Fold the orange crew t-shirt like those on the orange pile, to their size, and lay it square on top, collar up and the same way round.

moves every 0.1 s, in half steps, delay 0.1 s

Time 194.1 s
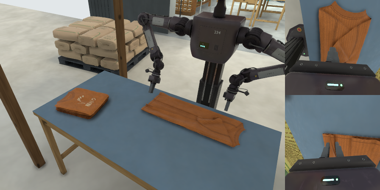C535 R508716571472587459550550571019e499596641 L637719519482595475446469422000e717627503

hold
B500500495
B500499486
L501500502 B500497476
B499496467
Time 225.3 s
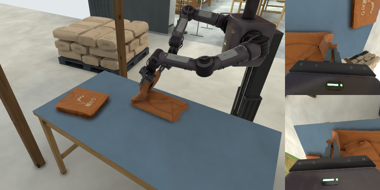C535 R527687603462588527572547449007e579586641 L492687556461588527428453551007e578621492

hold
hold
hold
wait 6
R505490497 L506490497
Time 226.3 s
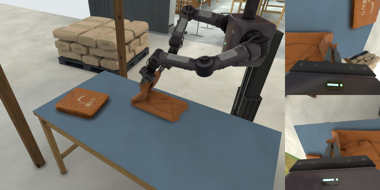C535 R527687603462588527572547449007e579586641 L492687556461588527428453551007e578621492

R509480495 L509482493
R515470492 L514470490
R518464486 L518464486
R523462483 L524462483
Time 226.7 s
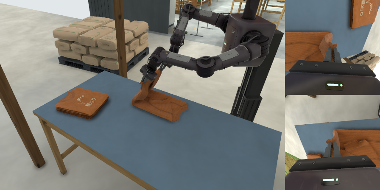C535 R529682602461588527572547449007e580584642 L494682554461588527428453551007e579620489

R527466479e504468484 L527468479
R531476478e504462474 L529478478
R533488476e500476474 L533488476
R538498473502500502500e498480471 L538498473502500502500
